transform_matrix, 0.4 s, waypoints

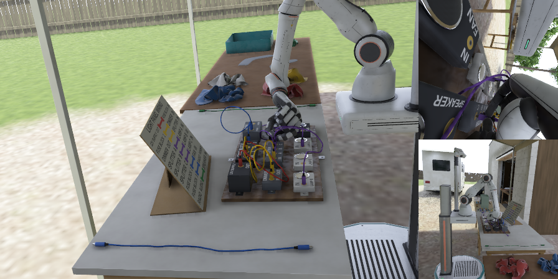R 423 101 64, 49 69 -54, -81 58 0, 0, tips 24 52 155, 26 77 157, 9 64 89, -15 61 79, -31 60 72. Base. Camera 338 1661 687, 20 -91 -36, -98 -17 -11
matrix: -0.311 -0.815 0.489 0.423 -0.440 0.580 0.686 0.101 -0.843 -0.001 -0.539 0.064; gripper: 0.000; thumb: 0.024 0.052 0.155; index: 0.026 0.077 0.157; middle: 0.009 0.064 0.089; ring: -0.015 0.061 0.079; little: -0.031 0.060 0.072
base: 0.000 0.000 0.000

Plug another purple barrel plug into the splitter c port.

matrix: -0.309 -0.817 0.487 0.424 -0.441 0.577 0.687 0.101 -0.842 -0.002 -0.539 0.061; thumb: 0.026 0.063 0.150; index: 0.028 0.066 0.151; middle: 0.009 0.063 0.089
